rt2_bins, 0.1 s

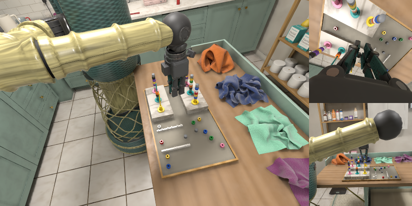R 556 160 958, 2 0 -100, 100 -9 2, 14. Camera 932 -66 1383, -63 21 -75, 43 90 -11

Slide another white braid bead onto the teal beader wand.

0 115 121 135 128 128 123 255
